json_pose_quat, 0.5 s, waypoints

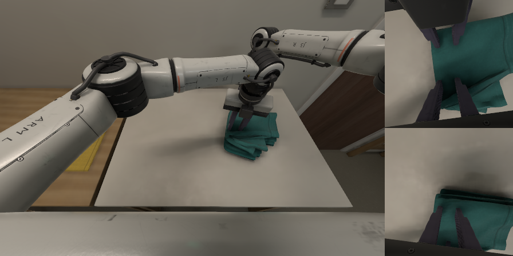R 541 -201 869, -20 6 -98, -27 -96 0, 28. L 449 -166 873, 9 -3 -100, -28 -96 0, 28. Base. Head 0 54. Camera 142 0 1295, 58 0 -81, 0 -100 0
{"right": {"position": [0.541, -0.201, 0.869], "rotation": [0.015, -0.985, 0.137, 0.106], "gripper": 0.028}, "left": {"position": [0.449, -0.166, 0.873], "rotation": [0.009, 0.989, -0.141, 0.044], "gripper": 0.028}, "base": [0.000, 0.000, 0.000], "head": [0.001, 0.950]}

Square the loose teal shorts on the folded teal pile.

{"right": {"position": [0.541, -0.202, 0.868], "rotation": [0.013, -0.985, 0.137, 0.106]}, "left": {"position": [0.424, -0.160, 0.873], "rotation": [0.004, 0.989, -0.141, 0.044]}, "head": [0.002, 0.949]}
